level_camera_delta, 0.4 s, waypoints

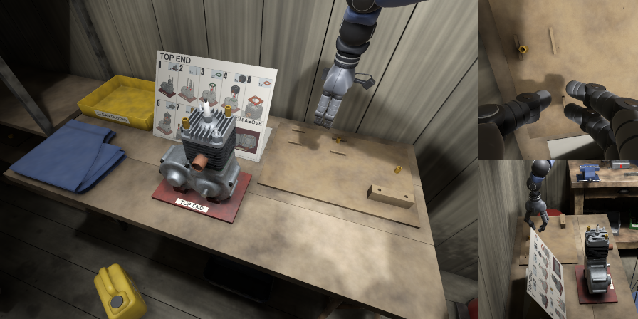R 275 464 603, -1 100 -1, -55 -1 -84, 16, tips 0 -20 177, 15 19 178, -15 18 178. Base. Camera 605, 0 74 68, 100 0 0

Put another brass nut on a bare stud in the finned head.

R576575537501495499501t500500500i500500501m500501501
